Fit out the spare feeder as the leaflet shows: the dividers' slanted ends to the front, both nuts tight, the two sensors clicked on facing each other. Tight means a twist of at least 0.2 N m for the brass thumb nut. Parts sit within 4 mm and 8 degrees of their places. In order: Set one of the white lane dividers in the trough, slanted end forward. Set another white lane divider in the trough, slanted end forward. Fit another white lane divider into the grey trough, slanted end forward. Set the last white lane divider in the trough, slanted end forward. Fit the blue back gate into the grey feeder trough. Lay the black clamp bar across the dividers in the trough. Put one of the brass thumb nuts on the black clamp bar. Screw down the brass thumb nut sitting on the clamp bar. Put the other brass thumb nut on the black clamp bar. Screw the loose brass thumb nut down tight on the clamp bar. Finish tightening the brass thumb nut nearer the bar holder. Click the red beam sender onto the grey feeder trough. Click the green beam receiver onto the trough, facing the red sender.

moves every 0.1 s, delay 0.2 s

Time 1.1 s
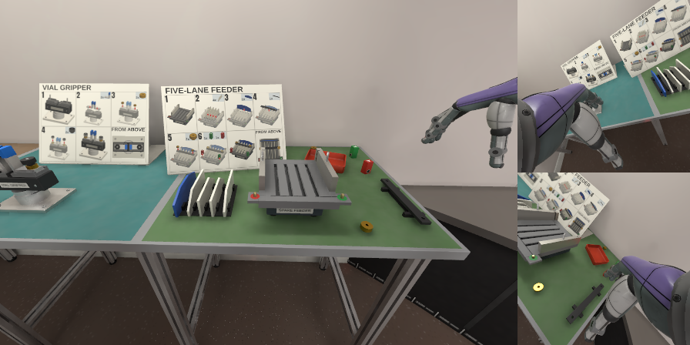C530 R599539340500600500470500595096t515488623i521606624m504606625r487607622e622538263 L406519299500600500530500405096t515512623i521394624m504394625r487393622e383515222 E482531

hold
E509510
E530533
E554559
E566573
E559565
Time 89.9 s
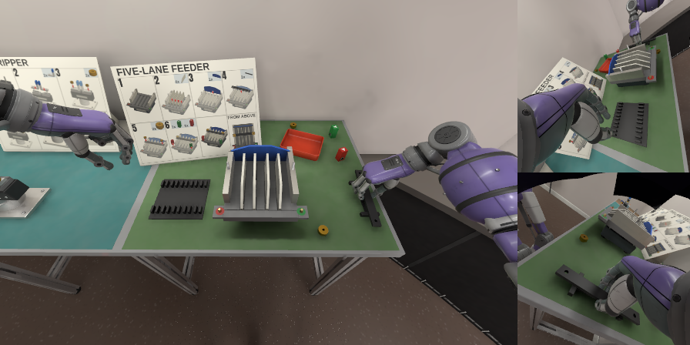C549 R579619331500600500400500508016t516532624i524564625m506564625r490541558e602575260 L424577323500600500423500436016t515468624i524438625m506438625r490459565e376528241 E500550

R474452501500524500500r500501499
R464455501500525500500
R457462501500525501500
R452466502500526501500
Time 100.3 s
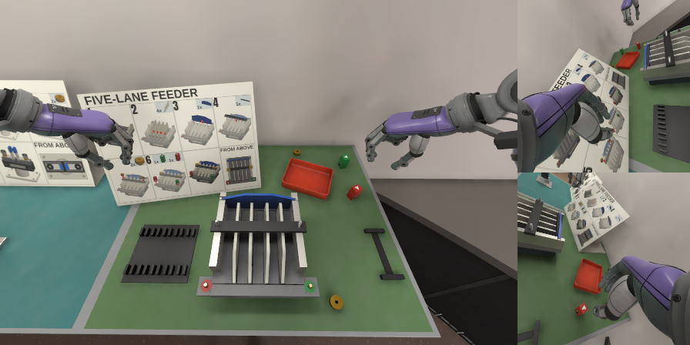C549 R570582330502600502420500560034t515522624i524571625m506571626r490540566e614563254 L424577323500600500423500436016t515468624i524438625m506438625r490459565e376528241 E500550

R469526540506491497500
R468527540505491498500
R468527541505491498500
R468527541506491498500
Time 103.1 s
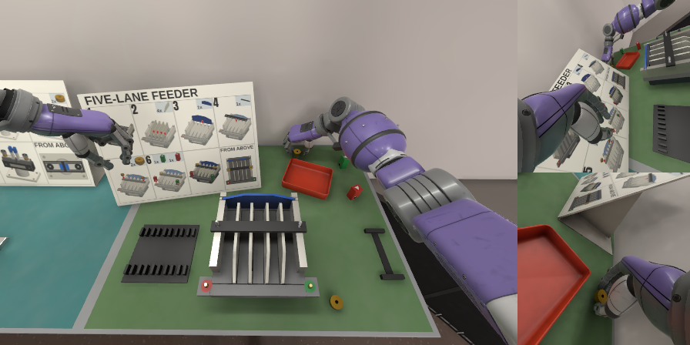C549 R534622378506597524403499526024t515527624i524567625m506565626r490540566e567569291 L424577323500600500424500436016t515468624i524438625m506438625r490459565e376528241 E500550

Rt500499500i500494500m500500499
R501502500t500505498i500497499m500497498
Rt501512496i499495498m500495497r500500498
Rt501519494i499493497m499492497r500500497
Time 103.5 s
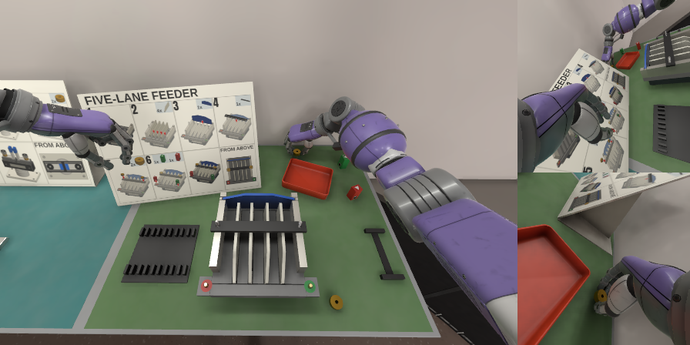C549 R534622378506597524403499526021t515527625i524564626m506562626r490540566e567569291 L424577323500600500423500436016t515468624i524438625m506438625r490459565e376528241 E500550

Rt501518495i498492497m499492497
Ri498491497r500500497
Rr500500497
hold
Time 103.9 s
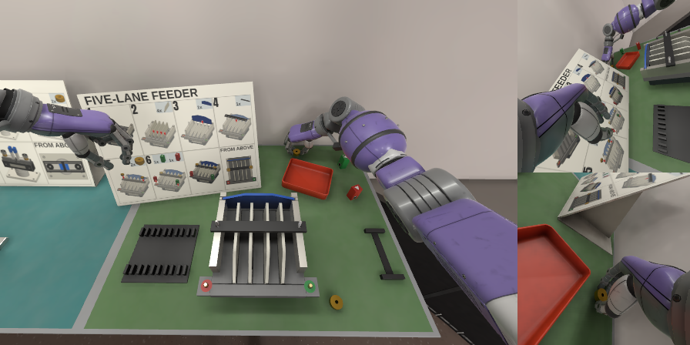C549 R534622378506597524403499526017t515531624i524565625m506561625r490540563e567569291 L424577323500600500423500436016t515468624i524438625m506438625r490459565e376528241 E500550

Rt502516495r500500497
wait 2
R500488498500502499500r500501498
R499474495500504499500
R495463486500507500500
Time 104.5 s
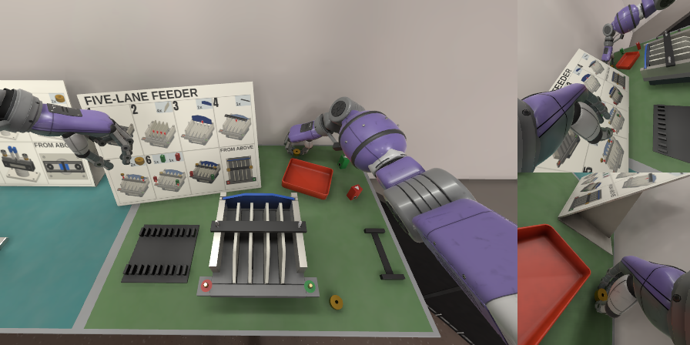C549 R534622378506597524403499526017t515531624i523565625m506561625r490541559e567569291 L424577323500600500423500436016t515468624i524438625m506438625r490459565e376528241 E500550

R491458473499510501500r500501499
R489459464500511500500
R487462460500512500500
R485464457499512501500
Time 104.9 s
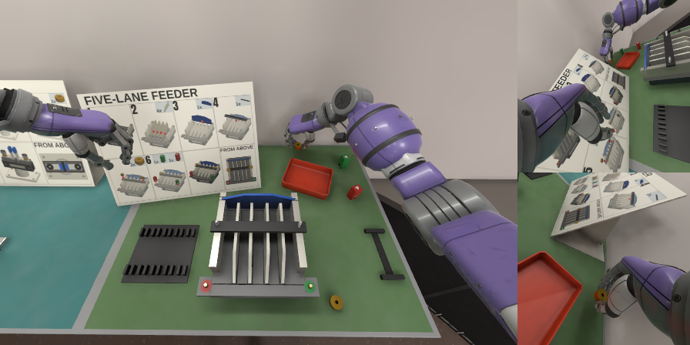C549 R532607371509597523407500536017t515531624i523565625m506561625r490542557e576572286 L424577323500600500423500436016t515468624i524438625m506438625r490459565e376528241 E500550

R485466456499512501500
R486468455499512500500
R486470456499511500500
R487476462499509500500
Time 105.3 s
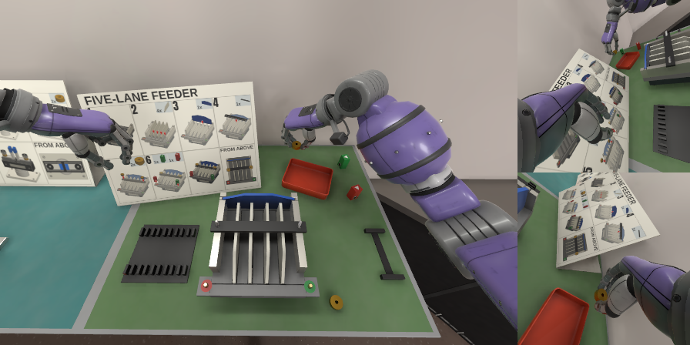C549 R527593355512597522414499550017t515531624i523565625m506561625r490542557e584575279 L424577323500600500423500436016t515468624i524438625m506438625r490459565e376528241 E500550

R490482470499507500500
R494490484499504500500
hold
R500500500
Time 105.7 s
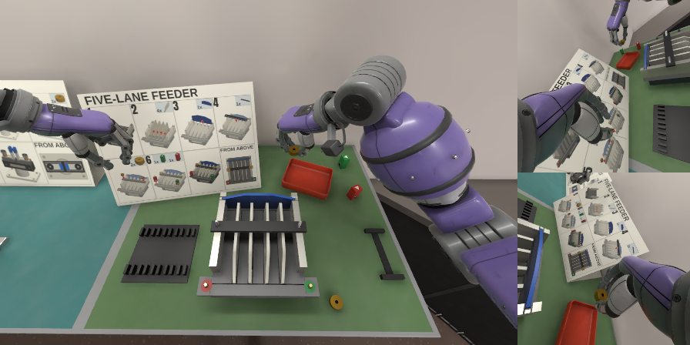C549 R522581336515597520423499564017t515531624i523565625m506561625r490542557e585575278 L424577323500600500423500436016t515468624i524438625m506438625r490459565e376528241 E500550

hold
B499500500
B491500500
B477501500
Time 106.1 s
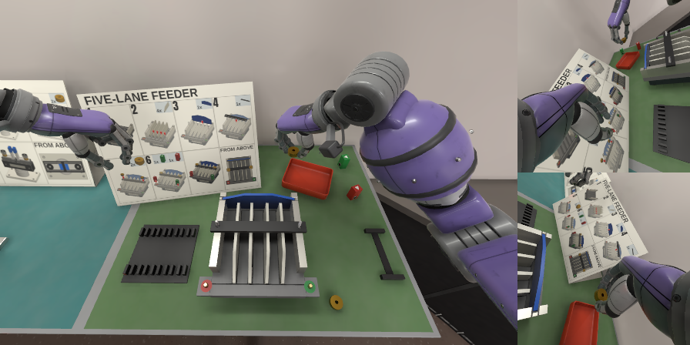C549 R521580334515597519424500565017t515531624i523565625m506561625r490542557e584575279 L424577323500600500423500436016t515468624i524438625m506438625r490459565e376528241 E500550

B463501501
B451501501
B444501501
B443501501
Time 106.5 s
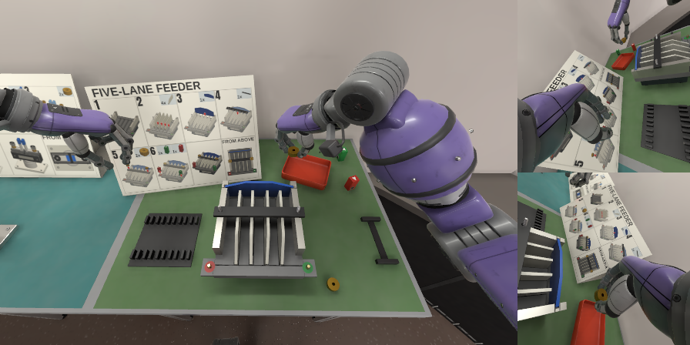C549 R521580334515597518424500565017t515531624i523565625m506561625r490542557e584575281 L424577323500600500423500436016t515468624i524438625m506438625r490459565e376528243 E500550

B448501501
B458501501
B470501501
B486500500
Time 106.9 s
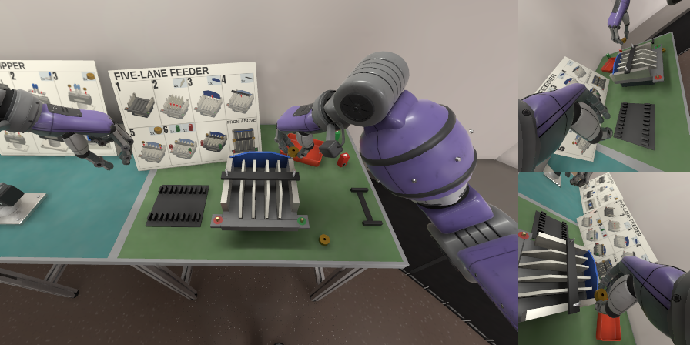C549 R521580335515597519424499565017t515531624i523565625m506561625r490542557e584575282 L424577323500600500424500436016t515468624i524438625m506438625r490459565e376528244 E500550

hold
hold
hold
hold
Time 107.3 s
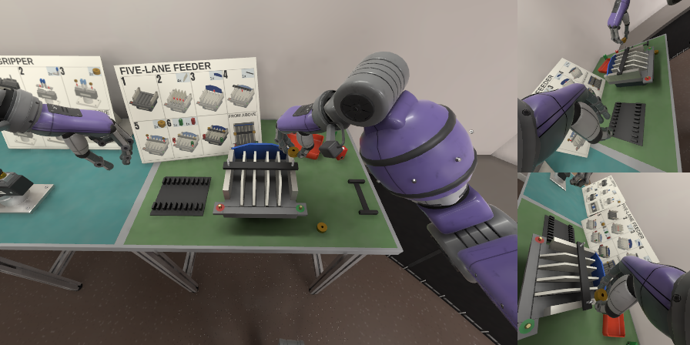C549 R521580335515597519424500565017t515531624i523565625m506561625r490542557e584575279 L424577323500600500424500436016t515468624i524438625m506438625r490459565e376528241 E500550

hold
hold
Ri499490497m500494498r500501499
hold
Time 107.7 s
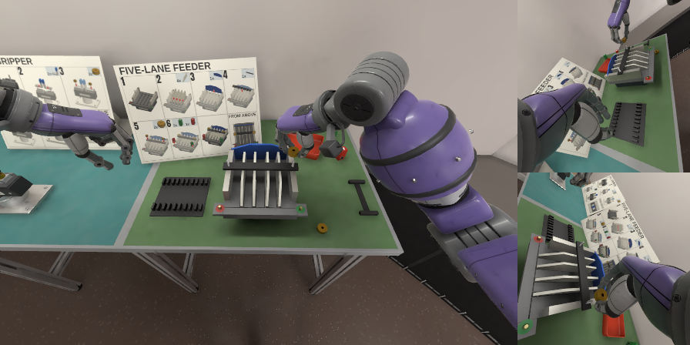C549 R521580335515597519424500565017t515531624i523565625m506561625r490542557e584575279 L424577323500600500423500436016t515468624i524438625m506438625r490459565e376528241 E500550

hold
R501504500
R501508501
R501506501
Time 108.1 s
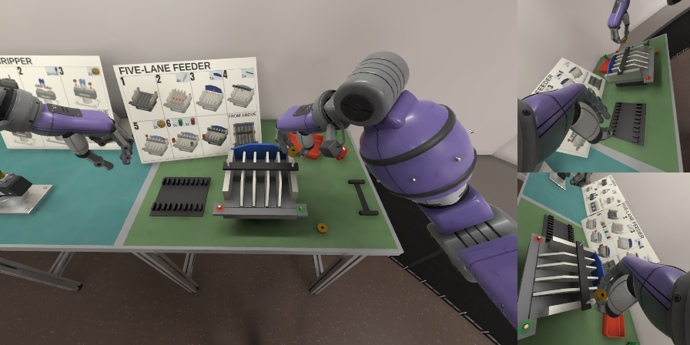C549 R521580335515597519424500565017t515531624i524564625m506561625r490543556e584575279 L424577323500600500423500436016t515468624i524438625m506438625r490459565e376528241 E500550

hold
hold
R502503500
R503506500
R502506500500501500500
